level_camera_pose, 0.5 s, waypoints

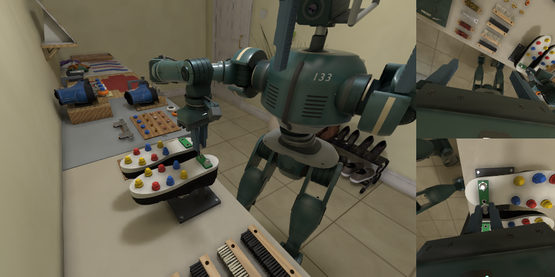R -23 321 495, 1 100 0, -74 1 -68, 16. L 136 46 225, 0 100 0, -74 0 68, 110. Base. Camera 527, 0 52 86, 100 -1 0
R494580374501600500426501432016 L534511306500600500426500568110 B500500500

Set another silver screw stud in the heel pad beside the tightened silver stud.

R494581374501600500522500402000 L534512306
